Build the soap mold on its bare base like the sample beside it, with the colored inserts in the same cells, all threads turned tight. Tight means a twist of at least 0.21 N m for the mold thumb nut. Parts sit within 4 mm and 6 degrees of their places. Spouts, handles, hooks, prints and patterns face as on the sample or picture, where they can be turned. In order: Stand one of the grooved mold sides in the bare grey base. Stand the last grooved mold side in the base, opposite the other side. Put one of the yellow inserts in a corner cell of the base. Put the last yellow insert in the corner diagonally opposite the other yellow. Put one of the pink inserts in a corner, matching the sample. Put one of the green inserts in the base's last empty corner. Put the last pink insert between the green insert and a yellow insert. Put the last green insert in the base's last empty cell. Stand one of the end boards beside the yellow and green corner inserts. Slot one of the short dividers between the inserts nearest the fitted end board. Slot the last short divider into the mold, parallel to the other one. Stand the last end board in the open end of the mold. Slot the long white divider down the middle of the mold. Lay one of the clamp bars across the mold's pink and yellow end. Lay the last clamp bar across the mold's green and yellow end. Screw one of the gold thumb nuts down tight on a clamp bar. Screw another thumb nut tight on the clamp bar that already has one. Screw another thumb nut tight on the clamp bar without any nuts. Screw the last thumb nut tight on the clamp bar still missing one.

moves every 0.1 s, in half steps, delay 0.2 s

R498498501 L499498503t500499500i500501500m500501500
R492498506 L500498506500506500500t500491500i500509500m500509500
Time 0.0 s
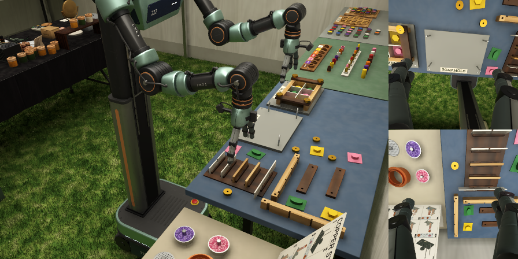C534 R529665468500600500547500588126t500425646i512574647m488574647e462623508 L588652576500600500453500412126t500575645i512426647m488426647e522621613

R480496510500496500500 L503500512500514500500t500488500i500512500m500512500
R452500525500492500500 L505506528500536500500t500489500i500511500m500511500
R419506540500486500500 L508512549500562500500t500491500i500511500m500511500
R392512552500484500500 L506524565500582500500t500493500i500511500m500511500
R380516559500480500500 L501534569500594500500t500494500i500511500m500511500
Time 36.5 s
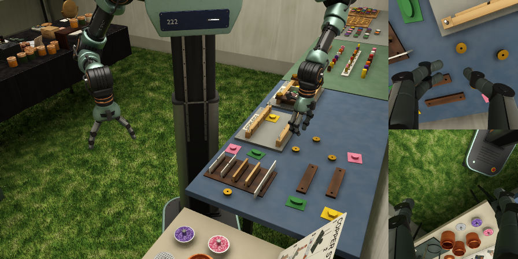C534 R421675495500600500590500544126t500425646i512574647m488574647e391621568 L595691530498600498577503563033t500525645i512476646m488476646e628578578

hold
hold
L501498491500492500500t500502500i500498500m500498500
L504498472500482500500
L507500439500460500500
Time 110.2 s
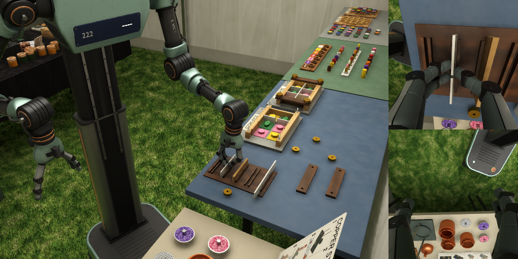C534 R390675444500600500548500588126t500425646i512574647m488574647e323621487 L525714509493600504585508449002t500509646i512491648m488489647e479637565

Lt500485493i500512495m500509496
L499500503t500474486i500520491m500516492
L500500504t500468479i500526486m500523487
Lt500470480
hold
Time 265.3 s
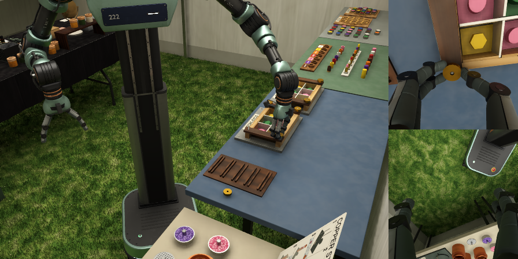C534 R374675509500600500583500555126t500425646i512574647m488574647e334621578 L579705542500600500581500559019t500518645i512482646m488482646e555610608

L499498498500616500500t500490497i500509497m500506499
L499498498500618500500t500492497i500508497m500505499
L497498499500620500500
L497500499500616500500t500496499i500504499m500502499
L497500499500616500500t500499500i500501500m500500499
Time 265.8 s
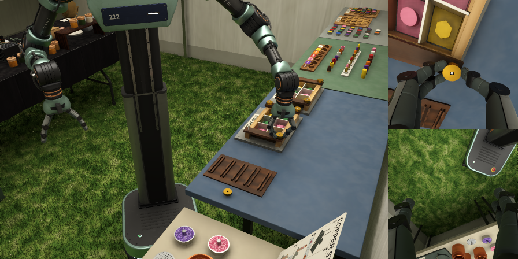C534 R374675509500600500583500555126t500425646i512574647m488574647e334621578 L579705541500600500591500458020t500519645i512482646m488482646e555610608

L497498499500590500500t500501500i500499500m500498500
L498498501500548500500t500503500i500497500m500497500
Lt500504499i500497499m500496500
Li500497500
Lt500502500i500498500
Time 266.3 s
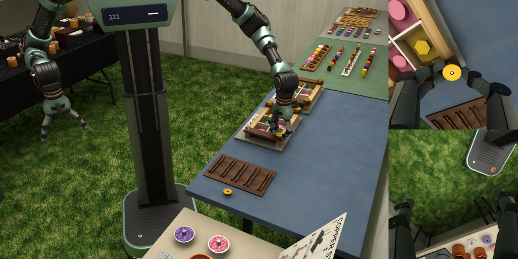C534 R374675509500600500583500555126t500425646i512574647m488574647e334621578 L578705541500600501549500413025t500521645i512479647m488479646e555611608

L499500503500476500500t500502500i500498500
L499500503500430500500t500501501
L500498500500396500500t500501501m500499501
L501498502500386500500
L499498503499386498500
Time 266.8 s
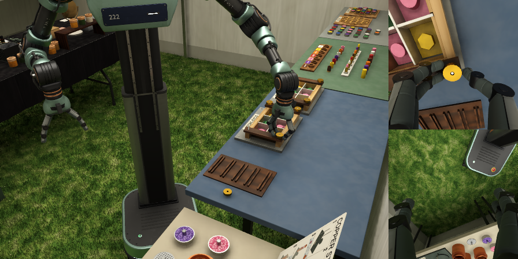C534 R374675509500600500583500555126t500425646i512574647m488574647e334621578 L579705541500600501574501433031t500524645i512477646m488477646e555611608

L499498503499384498500
L499498503500382500500
L499498503500382500500
L499498503500382500500
L497498503500384500500
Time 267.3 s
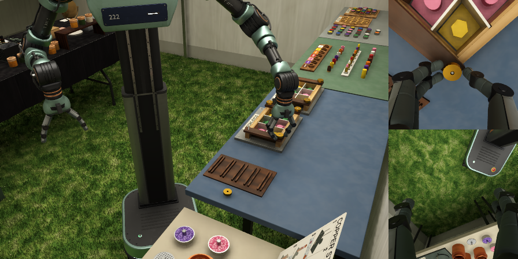C534 R374675509500600500583500555126t500425646i512574647m488574647e334621578 L579705542500600500595500531032t500525646i512476646m488476647e555610608

L497498503500384500500
L496498502500384500500
L496498502500384500500
L496500502500382500500
L498500501500384500500
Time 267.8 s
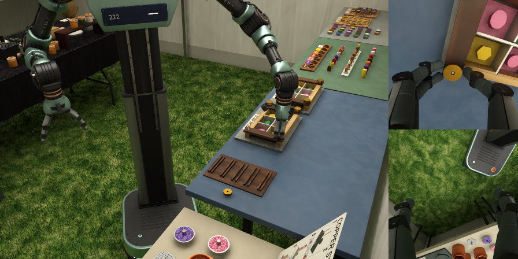C534 R374675509500600500583500555126t500425646i512574647m488574647e334621578 L578705542500600500520500598032t500525646i512476646m488476647e555610608

L498498501499382498500
L496498500499384498500
L491498495498380501500t500497499
L485496485494382502500t500497499
L480496474494380500500t500497499
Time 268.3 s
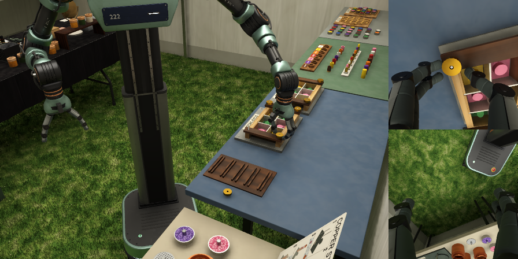C534 R375675510500600500583500556126t500425646i512574647m488574647e334621578 L580705545501600502425500566035t500527646i512475646m488476647e555610609

L479496461493378499500
L483494449490378498500t500501500
L494500470497378499500t500503501
L501502493498380501500t500502501
L504500505498382501500
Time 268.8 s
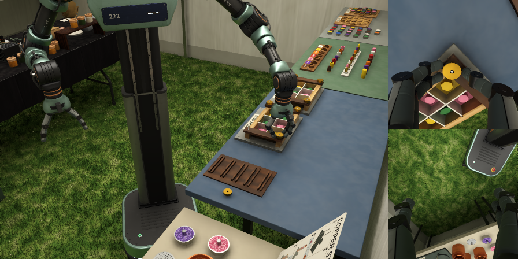C534 R373675510500600500583500555126t500425646i512574647m488574647e334621578 L577705541500600500405501468030t500523645i512476646m488476647e554611608

L501498508498384501500t500496500i500504500m500502499
L498496510500384500500t500495500
L497496503502398499500t500495500i500504501
L499498498500434500500t500499500i500504500
L499500498500486500500t500498499i500501500m500501500
